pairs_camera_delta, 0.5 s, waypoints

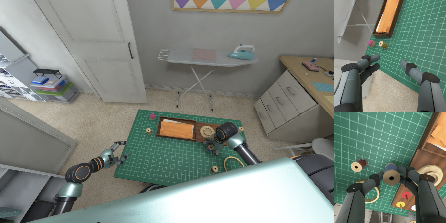R 274 232 704, 0 60 80, -21 -78 59, 25, tips 0 -20 145, 12 22 146, -12 21 147. L -243 222 650, 47 -10 88, 16 99 3, 46, tips 0 32 146, 12 -31 147, -12 -31 147. Base. Head -12 53. Camera 1587, 0 -60 -80

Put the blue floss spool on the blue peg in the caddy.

R: position x=+134 y=-123 z=+94 rotation rx=+0.2 ry=+0.0 rz=+0.0 grip=-14 thumb thumb_x=+0 thumb_y=+13 thumb_z=-5 index index_x=+0 index_y=-9 index_z=-3 middle middle_x=+0 middle_y=-11 middle_z=-3 | L: position x=+0 y=+0 z=+0 rotation rx=+0.0 ry=+0.1 rz=-0.1 grip=+1 thumb thumb_x=+0 thumb_y=+1 thumb_z=+0 index index_x=+0 index_y=-1 index_z=+0 middle middle_x=+0 middle_y=+0 middle_z=+0 | base forward=+0 left=+0 turn_left=+0.0 | head pan=+0.2 tilt=+0.0
